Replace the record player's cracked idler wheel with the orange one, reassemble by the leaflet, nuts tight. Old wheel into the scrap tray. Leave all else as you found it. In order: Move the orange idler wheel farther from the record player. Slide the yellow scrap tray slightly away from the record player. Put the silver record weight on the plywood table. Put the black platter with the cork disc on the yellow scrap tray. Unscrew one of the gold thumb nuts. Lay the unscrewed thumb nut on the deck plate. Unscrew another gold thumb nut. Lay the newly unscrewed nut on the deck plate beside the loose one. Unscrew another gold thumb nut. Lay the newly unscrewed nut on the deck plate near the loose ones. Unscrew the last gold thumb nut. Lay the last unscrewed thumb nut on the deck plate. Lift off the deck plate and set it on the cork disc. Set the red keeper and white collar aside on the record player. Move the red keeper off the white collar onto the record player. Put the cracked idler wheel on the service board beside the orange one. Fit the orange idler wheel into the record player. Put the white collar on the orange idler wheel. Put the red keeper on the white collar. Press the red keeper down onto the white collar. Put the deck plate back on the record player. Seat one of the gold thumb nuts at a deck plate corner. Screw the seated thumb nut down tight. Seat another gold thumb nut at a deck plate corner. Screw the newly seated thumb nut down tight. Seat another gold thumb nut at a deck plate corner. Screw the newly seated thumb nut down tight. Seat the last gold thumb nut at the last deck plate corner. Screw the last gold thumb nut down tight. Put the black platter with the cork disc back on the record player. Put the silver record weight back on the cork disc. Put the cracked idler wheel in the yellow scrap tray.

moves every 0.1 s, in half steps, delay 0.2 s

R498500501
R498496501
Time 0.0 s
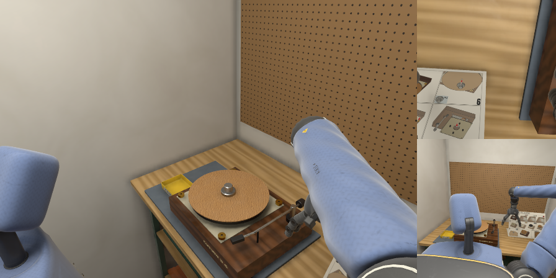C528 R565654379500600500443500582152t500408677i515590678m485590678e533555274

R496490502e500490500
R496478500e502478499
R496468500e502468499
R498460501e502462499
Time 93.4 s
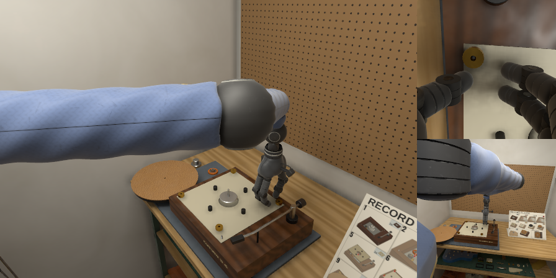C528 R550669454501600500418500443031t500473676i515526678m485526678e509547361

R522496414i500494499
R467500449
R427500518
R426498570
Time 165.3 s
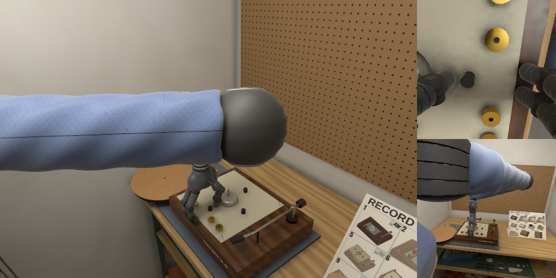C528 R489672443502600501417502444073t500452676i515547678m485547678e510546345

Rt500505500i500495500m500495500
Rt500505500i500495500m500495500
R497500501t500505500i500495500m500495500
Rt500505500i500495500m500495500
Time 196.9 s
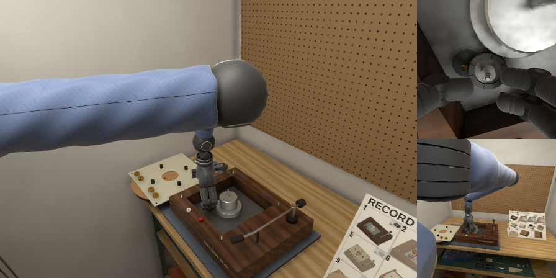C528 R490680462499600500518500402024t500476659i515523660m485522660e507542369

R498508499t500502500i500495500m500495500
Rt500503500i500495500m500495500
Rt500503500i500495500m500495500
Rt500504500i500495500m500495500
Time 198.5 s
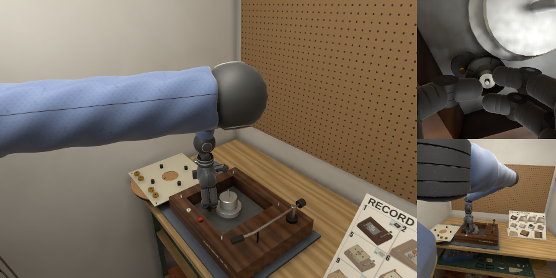C528 R491680462499600500518500402004t500484658i515515662m485506658e507542368

R497476501e502482497
R498478499e502488494
R497476501e501492496
R497478501e501494496
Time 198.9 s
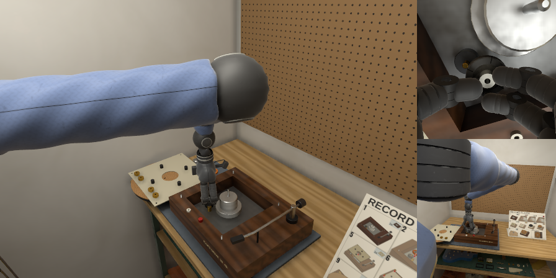C528 R491675461499600500518500402004t500484658i515515662m485506658e508538368

R500470507500502500500t500506498i500490495m500499500e499484502
R502472516498506499500
R510482538498514499500
R518494563500522500500
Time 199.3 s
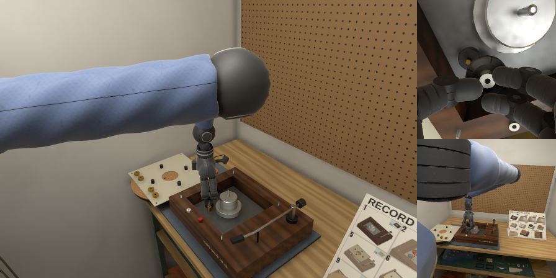C528 R491670462499600500518501402004t500484658i515515662m485506658e508536367

R525502577500526500500
R526502583501528498500
R526498583501530498500
R526498583501530498500
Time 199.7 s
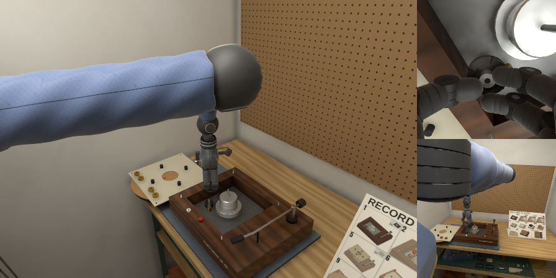C528 R495668474499600500503500400003t500485659i515515662m485505658e505537377

R526500583499528497500e473514579
R525498585499528497500e468512582
R526498583501528498500e467516577
R526500583501530498500e462520581
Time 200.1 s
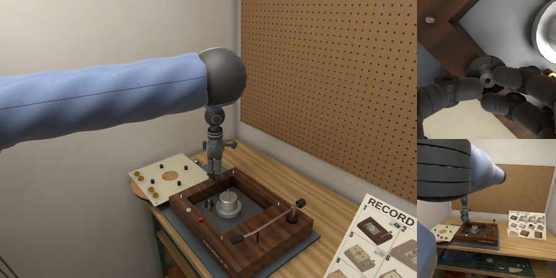C528 R501668492499600500482500402003t500485659i515515662m485505658e500540393

R526500583501530498500
R526500586502528497500
R528500584502528497500
R525502580499528497500
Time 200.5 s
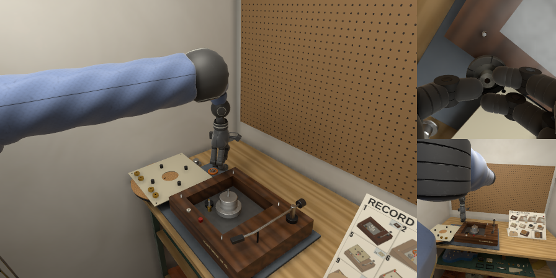C528 R507668510499600499461499408003t500484659i515515662m485505658e492544410

R518520566499524497500
R512538547502516497500
R507556522502508497500
R504562505
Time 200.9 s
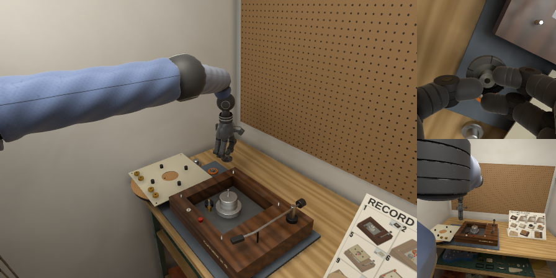C528 R513670526499600499443499418003t500484659i515515662m485505658e478550429

R498568499
R498564499
R496552499
R496540499
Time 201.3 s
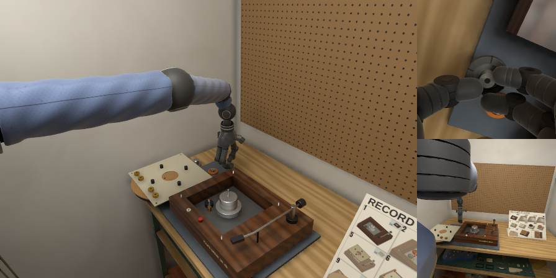C528 R514683529499600500440499420003t500484659i515515662m485505658e471560436

R498526499
R498518499
R496510499i500489494
hold
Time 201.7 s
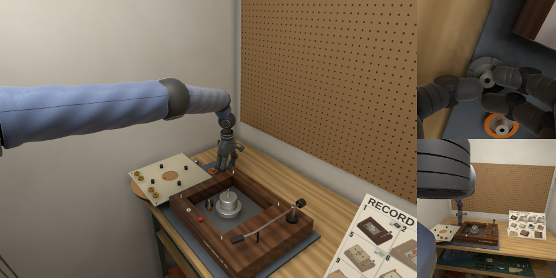C528 R514692529500600500440500420003t500484659i515515662m485505658e468567438

hold
R498500499
hold
hold
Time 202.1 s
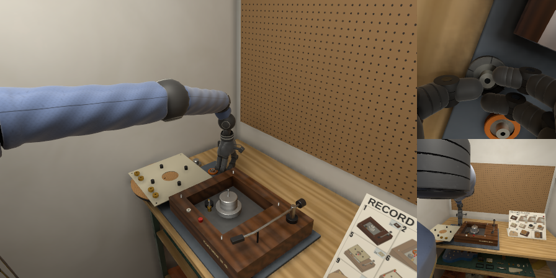C528 R514693529500600500440500420003t500485659i515515662m485505658e467568438

R496500499
R497498498
hold
hold
hold
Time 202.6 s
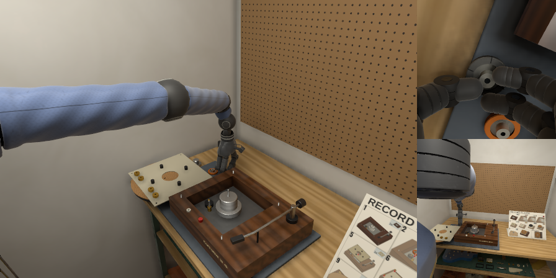C528 R515693529500600500440500420003t500484659i515515662m485505658e468568438

hold
R496500499t500503499i500494497
R496504499t500500499i500499500
R494504498t500498500i500502500m500502500
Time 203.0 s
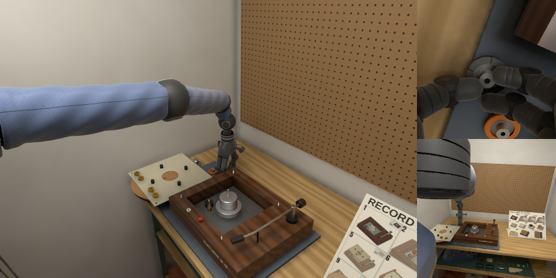C528 R515693529500600500440500420003t500484659i515515662m485505658e468567438

Rt500497500i500503500m500503500
Rt500496500i500505500m500505500
Rt500492501i500508500m500513501
Rt500491500i500506499m500514502
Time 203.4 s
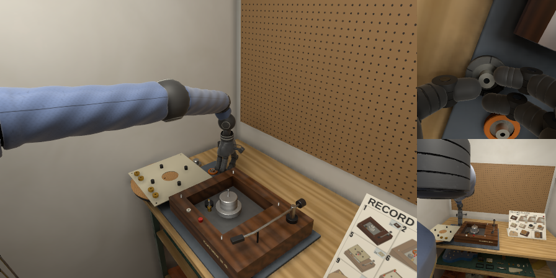C528 R514693529500600500440500420007t500482659i515517662m485507658e468568438

Rt500495500m500512502
Rt500499499i500501499
Ri500500499
Rm500502500
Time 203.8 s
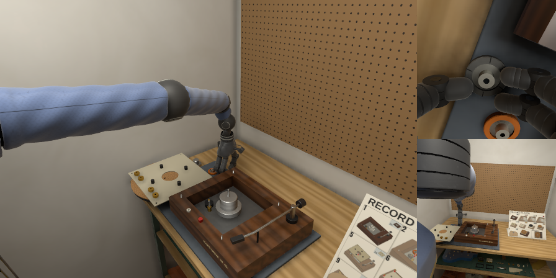C528 R514693529500600500440500420025t500474659i515524661m485521660e468568438

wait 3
R496494499
R496486499
R496476499500498500500
R494466498500496500500
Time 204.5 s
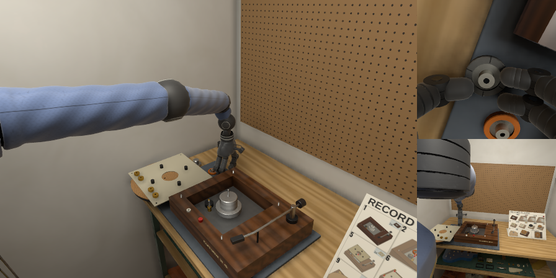C528 R514693529500600500440500420026t500475659i515523660m485523660e468568438

R488466499500488500500
R483480500500476500500
R477494501500466500500
R474500502500464500500
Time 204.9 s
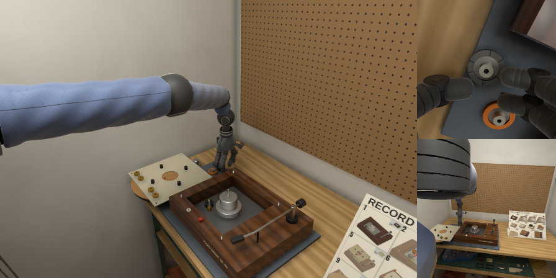C528 R513687530500600501444501417026t500475659i515523660m485523660e471562436

R476498503500464500500
R474498502500464500500
R474498502500464500500
R474500502500464500500
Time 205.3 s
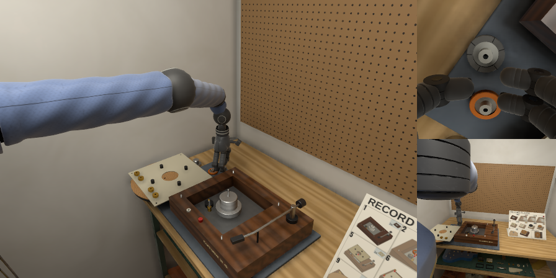C528 R509686530500600500467500406026t500475659i515523660m485523660e472559435

R474500502500464500500
R474500502500464500500
R476498503500464500500
R474500502500464500500
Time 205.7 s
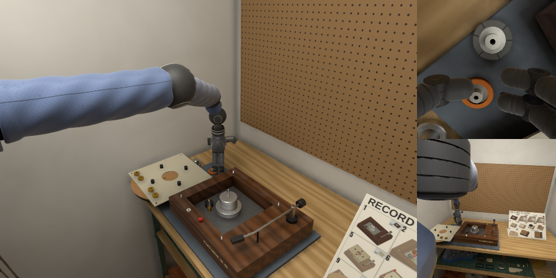C528 R504686531500600500493500400026t500475659i515523660m485523660e473556435

R476500503500464500500
R476502503500464500500
R481508504500470500500
R486518500500482500500
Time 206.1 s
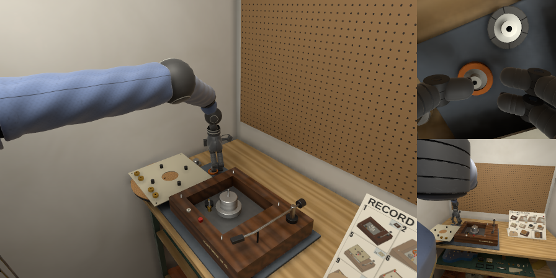C528 R499686531500600500521500402026t500475659i515523660m485523660e473553436

R490520500
hold
hold
hold
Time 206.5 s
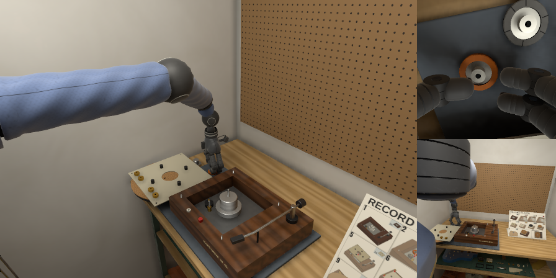C528 R496689532500600500535500406026t500475659i515523660m485523660e471554437

hold
R491506506t500505500i500495500m500495500
R485510514
R488516511t500505500i500495500
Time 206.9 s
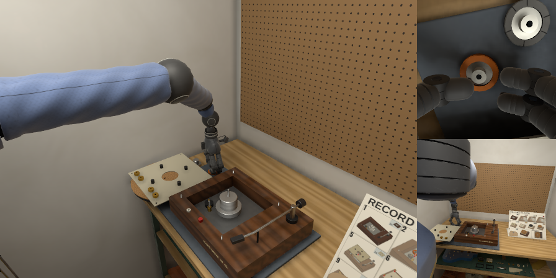C528 R496690532500600500535500406025t500475659i515523660m485523660e471554437

R495516504t500503500i500495500m500495500
R498512499t500503500i500495500m500495500
Rt500503500i500495500m500495500
Rt500503500i500495500m500495500
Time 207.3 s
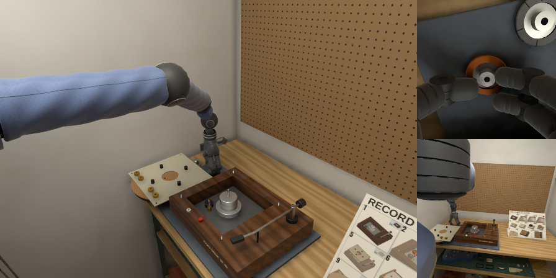C528 R495693534500600500535500406014t500481659i515517660m485517660e469557439

Rt500499500i500500499m500495500
Ri500500499m500495500
Rm500495500
Rt500502499i500498499m500500499
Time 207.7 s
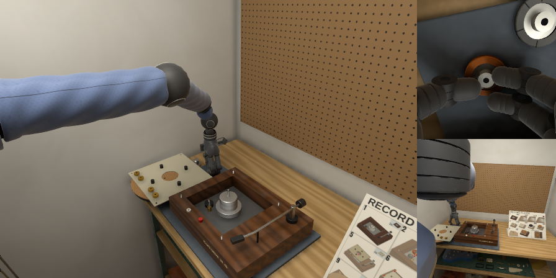C528 R495693534500600500535500406008t500482659i515515661m485511660e468557439

Rt500505498i500496499m500500499
Rt500507497i500494498m500498498
R497498501i500493497
R498486499t500506497
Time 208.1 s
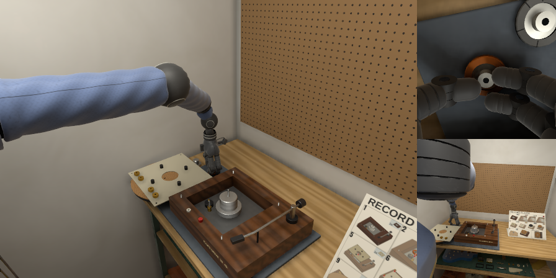C528 R495693534500600500535500406007t500483658i515515660m485509659e468557439

R498470499t500506497i500492497
R498452499m500499499
R496442499t500506497i500491496m500499500
R497434501
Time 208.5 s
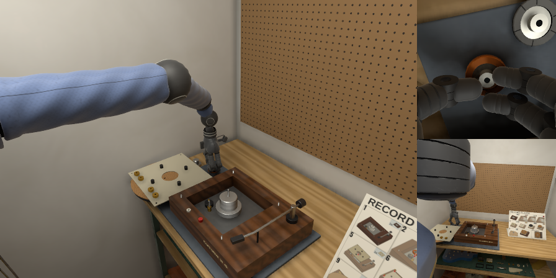C528 R495689534500600500535500406005t500484659i515515661m485507658e470555439

R497436498t500503498i500493496m500501501
R496440488t500502499m500502501
R495448475
R494462448499502502500
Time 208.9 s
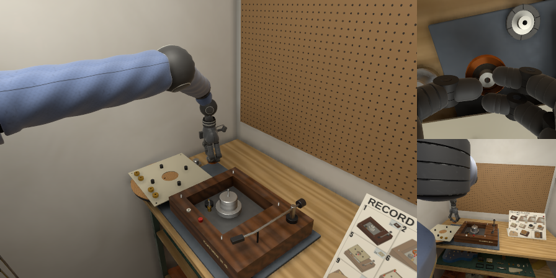C528 R495675534500600501535501406004t500484659i515515661m485506658e473545436

R492480419499506502500t500503498
R493492403500508500500t500504498
R491498400499508502500i500493497m500499500
R490500401499508502500t500505497e549480417
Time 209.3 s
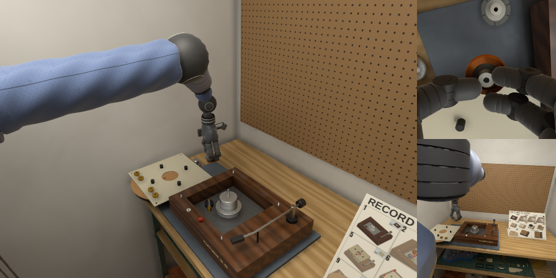C528 R494669521500600501532501405005t500483659i515515661m485508659e482537424

R490500401499506502500t500506497i500492496m500498499e544484421
R488500400499506502500
R491498402499508502500i500491495
R489506398497508501500
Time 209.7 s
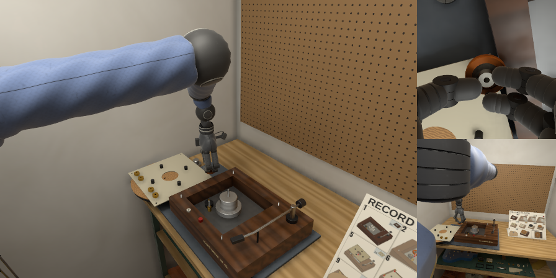C528 R493668500500600501527501404005t500484659i515515661m485506658e494533405

R491500402499506502500
R491498402499506502500m500499500
R491498402499508502500e522494421
R490502418
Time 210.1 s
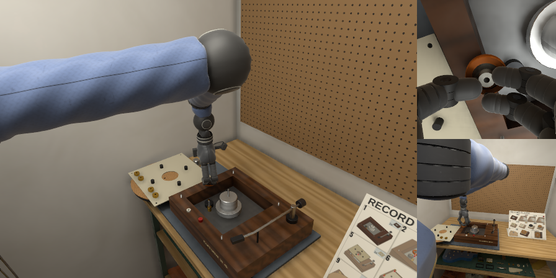C528 R491669479500600501522501403004t500484659i515515661m485506658e502531386

R492508437497504501500
R496514463
R497522483
R498526496
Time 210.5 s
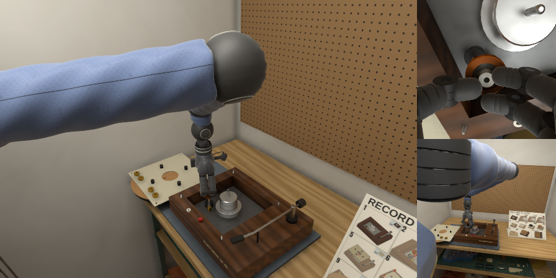C528 R490669463500600500518500402004t500484659i515515661m485505658e507530371

R497524501
R497514501
hold
hold
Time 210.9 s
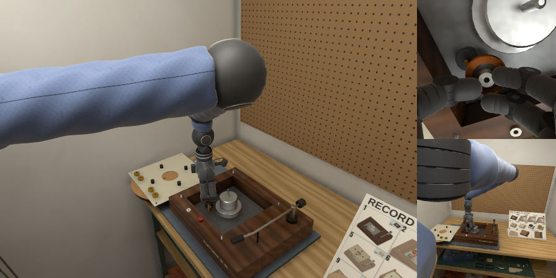C528 R490675461500600500518500402004t500484659i515515661m485505658e507533370

R496500499
R498502499
R501504498
R501504498
R498504499
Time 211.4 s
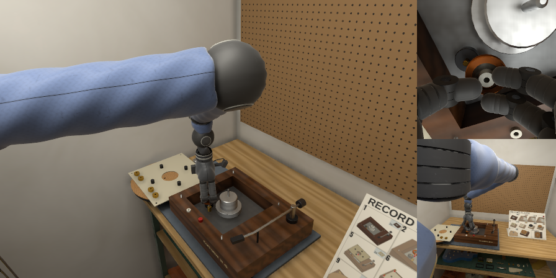C528 R490675461500600500518500402004t500484659i515515661m485505658e507534370

R496504499
R496506499
R498510499
R498512499
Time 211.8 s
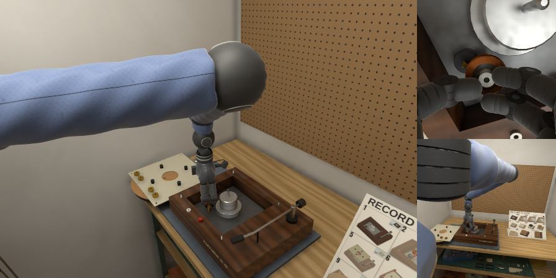C528 R490676461500600500518500402004t500484659i515515661m485505658e507534370

R497512501
R497512501
R497510501
R498510499
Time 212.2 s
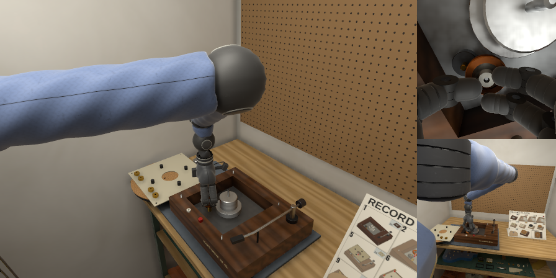C528 R490679461500600500518500402004t500484659i515515661m485505658e507536371

R498510499
R497510501
R497512501
R496512499
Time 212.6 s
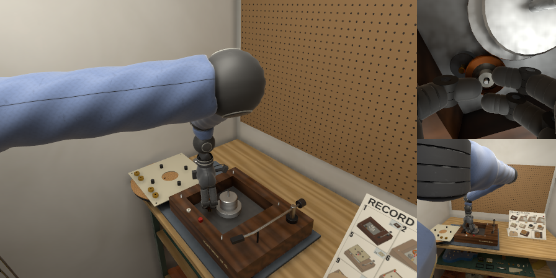C528 R491681461500600500518500402004t500484659i515515661m485505658e507537371

R497510498
R498506499
R498500499
hold
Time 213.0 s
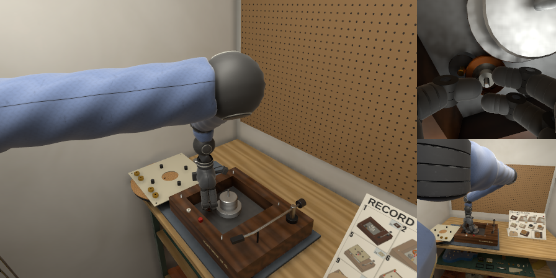C528 R490683461500600500518500402004t500484659i515515661m485505658e507539372

hold
hold
R496500499
hold
Rt500503499i500495498
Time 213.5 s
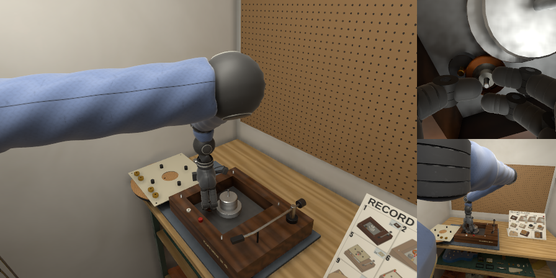C528 R491683461500600500518500402004t500484659i515515661m485505658e507539372

Rt500499500i500499500
R498498499t500498500i500502500m500502500
Rt500497500i500503500m500503500
Rt500496500i500505500m500506500
Rt500492499i500508499m500515501
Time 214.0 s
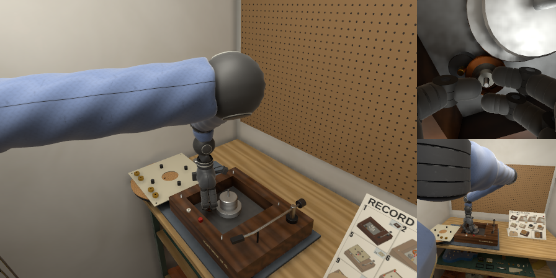C528 R490683461500600500518500402005t500483659i515515661m485505658e507539372

Rt500494499i500506499m500514502
Rm500511502
hold
hold
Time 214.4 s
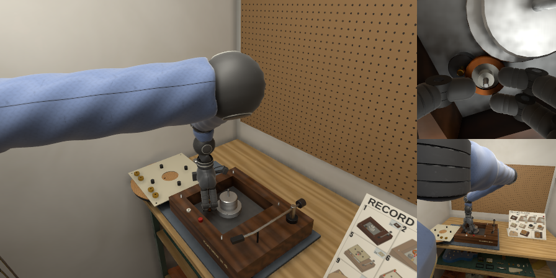C528 R491683461500600500518500402021t500476658i515522660m485517659e507539372

Rt500501500
Rm500501500
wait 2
R497494501
R497484501
R496470499
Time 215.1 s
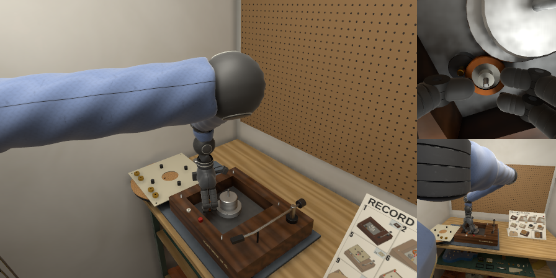C528 R491683461500600500518500402025t500476658i515523660m485523660e507539372

R496452499
R488452492
R475472480
R466492475
